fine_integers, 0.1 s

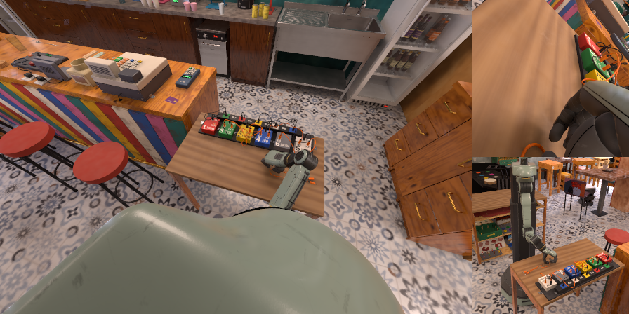R 545 147 13, 20 0 -98, 0 100 -1, 6, tips 23 38 129, 24 74 130, 8 53 90, -13 49 80. Base. Head 38 57. Camera 86 43 772, 44 34 -83, 61 -79 0
54504,14716,1260,-59,29432,-80,588,2253,3837,12899,2374,7411,13035,781,5259,8978,-1332,4852,7985,0,0,0,6551,9881

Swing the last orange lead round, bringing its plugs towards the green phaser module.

54513,14718,252,-65,29403,-74,608,2258,3830,12899,2381,7488,13053,750,5263,9018,-1332,4899,7962,0,0,-5,6526,9881
